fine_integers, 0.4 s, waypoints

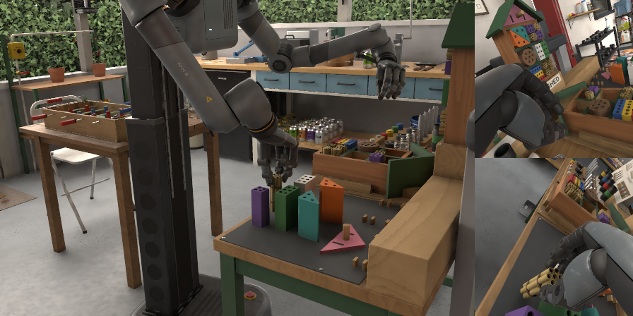R 395 -314 98, 0 1 -100, 34 94 1, 22, tips 16 27 124, 25 66 125, 6 66 125, -13 41 62. L 571 204 210, -7 -53 -85, -52 74 -42, 10, tips 17 -34 123, 25 -60 124, 6 -60 125, -14 -60 121. Base. Camera 702 -1224 441, -38 88 -29, 92 39 -3
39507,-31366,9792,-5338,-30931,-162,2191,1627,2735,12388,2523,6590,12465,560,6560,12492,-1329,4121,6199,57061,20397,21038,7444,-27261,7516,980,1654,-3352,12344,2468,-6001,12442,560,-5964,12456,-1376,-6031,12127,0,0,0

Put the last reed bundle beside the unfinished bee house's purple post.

41595,-29082,17286,-7540,-30448,-167,709,1674,3308,12214,2521,6281,12395,560,6386,12492,-1317,4130,6198,57005,20398,21064,7443,-27263,7521,955,1636,-3359,12380,2445,-5957,12528,560,-6044,12504,-1420,-6019,12129,1,-2,0
